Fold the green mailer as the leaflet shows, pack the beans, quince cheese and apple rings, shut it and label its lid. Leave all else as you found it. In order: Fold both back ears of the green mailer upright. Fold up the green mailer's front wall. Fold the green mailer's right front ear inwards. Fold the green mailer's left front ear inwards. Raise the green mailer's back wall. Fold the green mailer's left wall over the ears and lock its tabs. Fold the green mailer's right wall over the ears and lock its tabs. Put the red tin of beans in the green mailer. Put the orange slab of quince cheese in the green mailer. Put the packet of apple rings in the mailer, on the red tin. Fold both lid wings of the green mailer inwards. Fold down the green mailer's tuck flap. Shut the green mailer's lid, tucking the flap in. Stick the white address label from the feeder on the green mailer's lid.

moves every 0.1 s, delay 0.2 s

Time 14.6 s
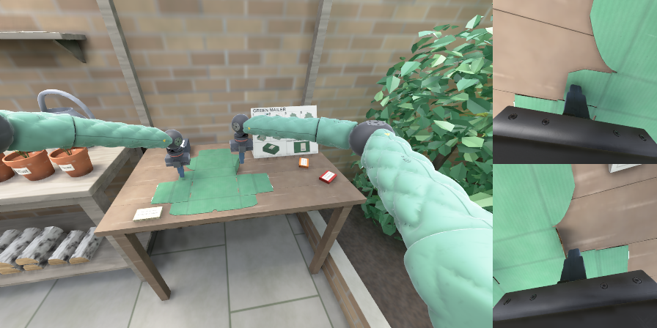C535 R491632444501600500599499515000e597561373 L414646433499600500599501515000e358536332 E491534

R472514494
R475518495
R482520496
R489519497 L500504498
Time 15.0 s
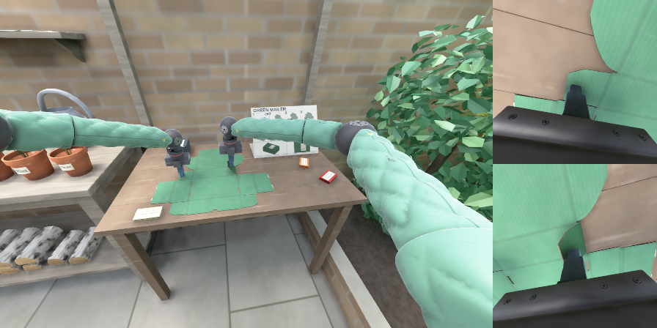C535 R478636442500600500599500515000e586562376 L415646433500600500599500515000e358536332 E491534

R495515498 L493496497e502504503
R498511499 L484489496
R500506499 L480490495
R500505498 L483498495e493514497
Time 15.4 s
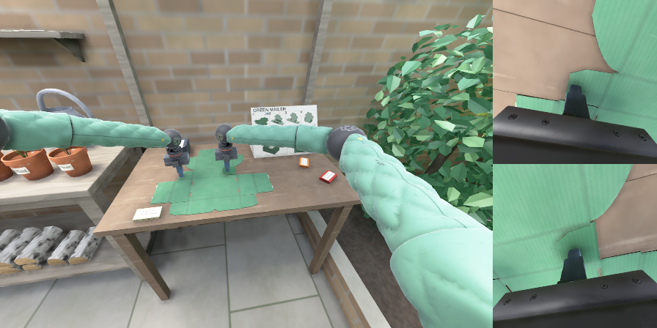C535 R474644441500600500599500515000e581567376 L413645432500600500599500515000e358536330 E491534

L491506497e496523501
R501506498 L500509500e502524506
L508506501e508518510
L510501501
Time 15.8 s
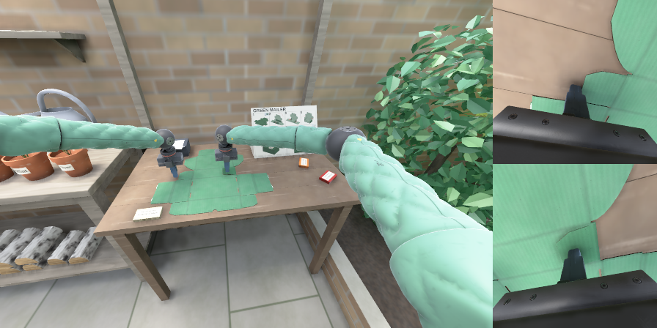C535 R474644442500600500599500515000e581567377 L407645431500600501599500515000e353538327 E491534

L509500501
L509499500
L509492500
L511484500
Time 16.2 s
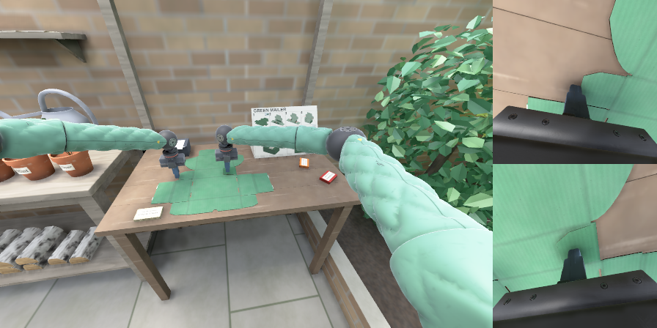C535 R474644442500600500599500515000e581567377 L409647432499600500599501515000e354540329 E491534

L514476501
L519472501
R498506497 L525472503
L532477503e518495513
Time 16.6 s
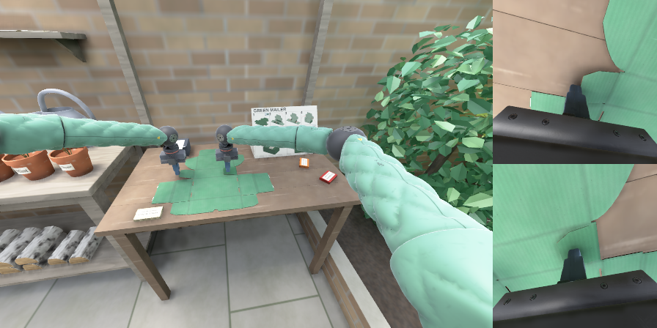C535 R474644442501600500599499515000e582567377 L411640432498600500599502516000e354538328 E491534

L537486504
L540496505
L539508505
L536519504
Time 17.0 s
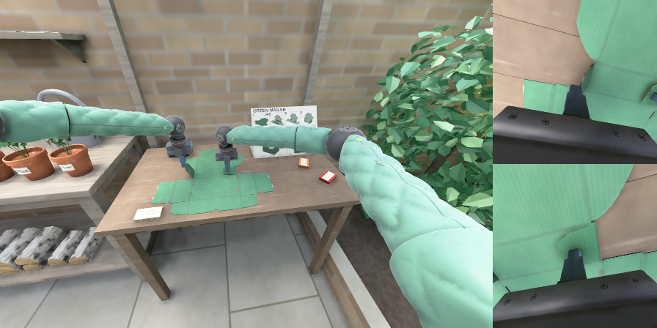C535 R474644443500600501599500515000e581568377 L422629434499600500599501516000e358532331 E491534

L529528504e526518521
L526524504
L519518501
R500502497 L513518499
